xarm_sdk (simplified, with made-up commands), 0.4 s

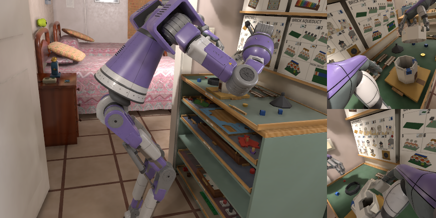R 488 -50 1037, -25 61 -75, 93 37 -1, 92, tips 15 -5 124, 23 102 125, 6 101 126, -10 42 56. L 449 228 1015, -13 -24 -96, -85 52 -2, 96, tips 15 10 123, 24 -104 124, 6 -104 125, -10 -40 66. Base. Camera -307 -1200 1235, 30 89 -35, 95 -30 5
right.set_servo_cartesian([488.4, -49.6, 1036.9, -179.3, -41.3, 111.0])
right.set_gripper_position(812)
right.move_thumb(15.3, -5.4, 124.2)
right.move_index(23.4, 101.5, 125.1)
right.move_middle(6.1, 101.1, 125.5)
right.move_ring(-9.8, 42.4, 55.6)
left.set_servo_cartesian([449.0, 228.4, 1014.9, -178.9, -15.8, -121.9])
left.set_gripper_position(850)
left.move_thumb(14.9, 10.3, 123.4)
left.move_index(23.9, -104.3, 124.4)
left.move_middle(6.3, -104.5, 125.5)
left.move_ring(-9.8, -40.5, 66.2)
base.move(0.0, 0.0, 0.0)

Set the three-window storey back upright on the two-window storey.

right.set_servo_cartesian([485.1, 27.2, 1039.3, -182.3, -15.8, 126.6])
right.set_gripper_position(681)
right.move_thumb(15.3, 13.6, 126.2)
right.move_index(22.4, 90.5, 127.1)
right.move_middle(6.1, 93.2, 126.1)
right.move_ring(-9.8, 43.4, 55.6)
left.set_servo_cartesian([441.8, 272.9, 999.1, -179.5, -0.2, -130.5])
left.set_gripper_position(845)
left.move_thumb(14.9, 10.4, 123.4)
left.move_index(24.0, -104.3, 124.4)
left.move_middle(6.3, -104.1, 125.4)
left.move_ring(-9.9, -41.0, 65.7)
base.move(-0.1, 0.0, 0.0)
